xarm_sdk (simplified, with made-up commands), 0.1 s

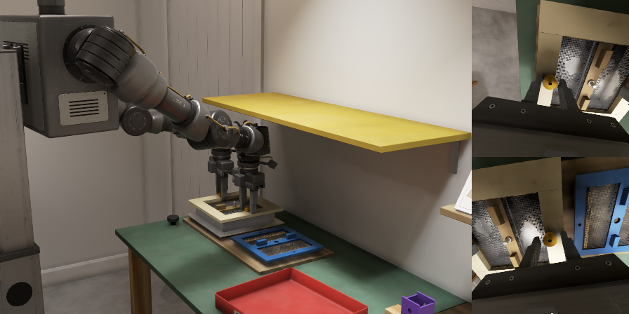R 616 -56 855, 0 0 -100, 0 -100 0, 40. L 637 119 856, 0 0 -100, -21 -98 0, 33. Base. Camera -462 -1445 1456, 58 78 -24, 80 -60 0
right.set_servo_cartesian([616.0, -56.5, 855.1, 179.9, 0.0, -0.2])
right.set_gripper_position(306)
left.set_servo_cartesian([636.6, 118.6, 855.8, 180.0, -0.2, -12.3])
left.set_gripper_position(252)
base.move(0.0, 0.0, 0.0)

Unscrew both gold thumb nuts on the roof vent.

left.set_servo_cartesian([636.7, 118.7, 856.0, 180.0, -0.2, -12.3])
left.set_gripper_position(0)
base.move(0.1, 0.0, 0.0)
